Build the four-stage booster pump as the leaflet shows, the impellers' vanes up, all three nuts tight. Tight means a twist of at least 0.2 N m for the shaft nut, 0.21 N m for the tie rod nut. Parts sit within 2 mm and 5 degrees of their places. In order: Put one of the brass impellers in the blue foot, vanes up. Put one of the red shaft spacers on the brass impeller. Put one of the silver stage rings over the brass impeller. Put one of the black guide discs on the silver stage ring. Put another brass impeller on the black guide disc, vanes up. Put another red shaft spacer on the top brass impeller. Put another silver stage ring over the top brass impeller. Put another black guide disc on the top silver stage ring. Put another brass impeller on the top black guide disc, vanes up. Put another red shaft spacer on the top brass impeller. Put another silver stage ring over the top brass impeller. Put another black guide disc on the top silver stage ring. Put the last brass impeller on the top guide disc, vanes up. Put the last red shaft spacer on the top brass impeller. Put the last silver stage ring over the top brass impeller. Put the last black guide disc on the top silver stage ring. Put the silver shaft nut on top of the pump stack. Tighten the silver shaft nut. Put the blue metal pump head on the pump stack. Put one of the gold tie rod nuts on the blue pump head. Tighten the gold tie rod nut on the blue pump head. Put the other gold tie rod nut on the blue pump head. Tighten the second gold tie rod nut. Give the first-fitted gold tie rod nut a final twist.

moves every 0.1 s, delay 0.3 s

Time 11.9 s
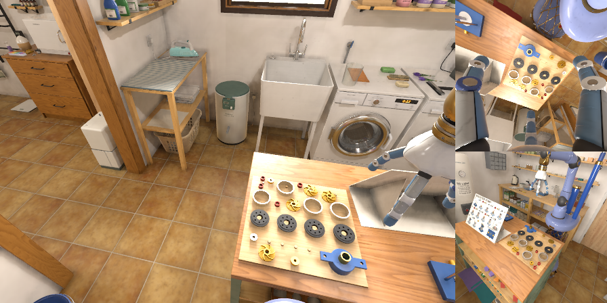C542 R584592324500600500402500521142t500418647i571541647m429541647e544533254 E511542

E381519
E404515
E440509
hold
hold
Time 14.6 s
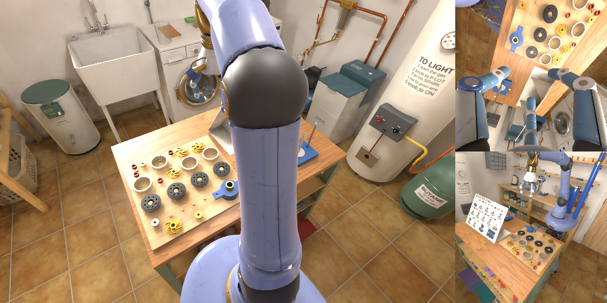C549 R491594385501600499467501594067t500454647i534519647m466519647e507538307 E471549

R492504519501536500500i505503501m495503501
R492504519501535500500t500499501
R492503519500535500500
R491503519500535501500
R491503519500535500500
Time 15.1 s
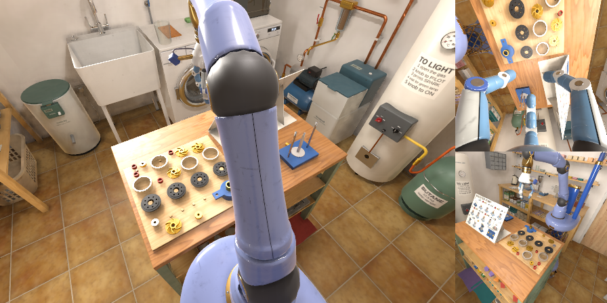C549 R487596395501600499531500595057t500462647i531518646m469518646e502544317 E471549

R492503518501534500500
R493503515501529500500
R496502511501521500500
R498501506500511500500
R499500502500504500500
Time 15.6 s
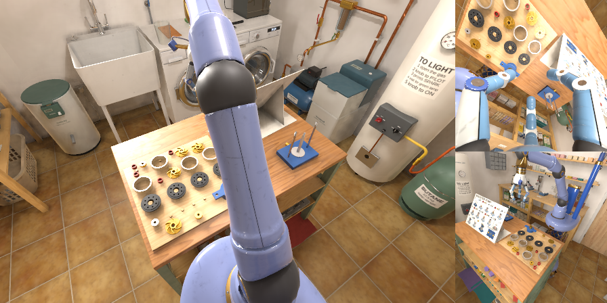C549 R482598405500600500581500559060t500462647i533519647m467519647e497553328 E471549

hold
hold
R495505497500492500500
R489511494500483500500
R483516490501474500500
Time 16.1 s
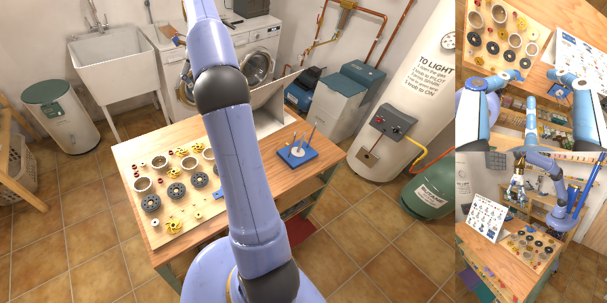C549 R481598407500600500589500546060t500462647i533519647m467519647e497555330 E471549

R479519488501469501500
R477521487500467501500
R476522487500467500500
R477522488500466500500
R477521487500466500500
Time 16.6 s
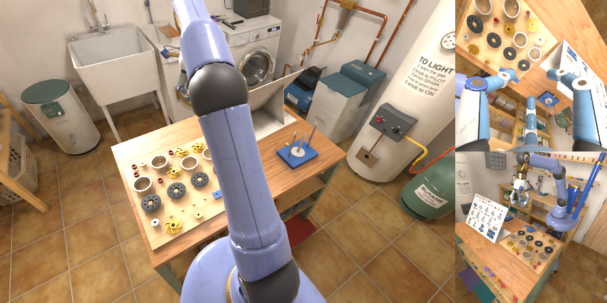C549 R474606403500600500564500577060t500462647i533519647m467519647e495551324 E471549

R477522487500467500500
R477522487500467501500
R477522487500467501500
R477521488501466501500
R477521488501466500500
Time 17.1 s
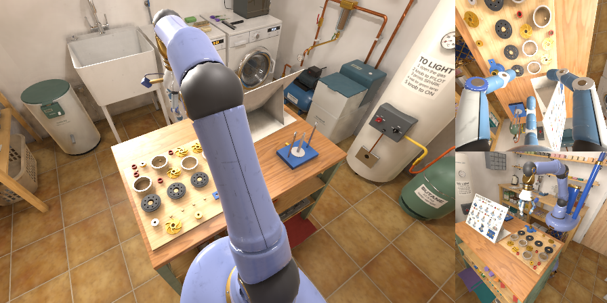C549 R461618396500600500508500600060t500462647i533519647m467519647e492549321 E471549

R478521487500467500500
R478522487500467500500
R478521488500468500500
R482517490500474501500
R487512493500481501500
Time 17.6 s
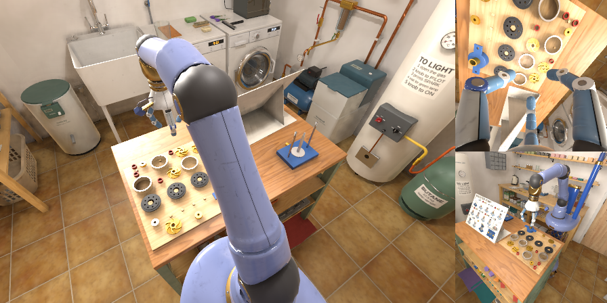C549 R450628390500600500454500589060t500462647i533519647m467519647e490550321 E471549

R494507496500490500500
R498502498500496500500
hold
hold
R501514500
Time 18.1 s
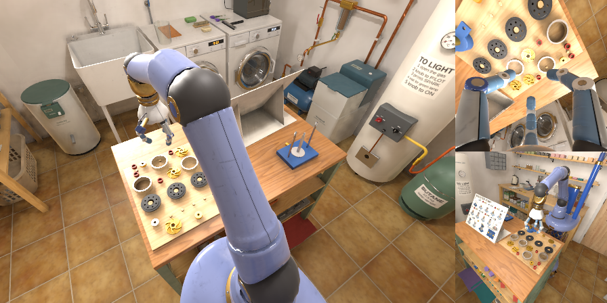C549 R442636386500600500422500562060t500462647i533519647m467519647e488552322 E471549

R502529500
R504543499
R505550499
R505552499
R503549499
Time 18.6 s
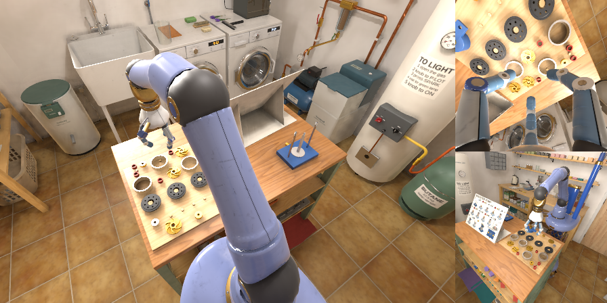C549 R443644385500600500421500562060t500462647i533519647m467519647e487554324 E471549

R502543499
R501538499
R501533500
R500527500
R500516500
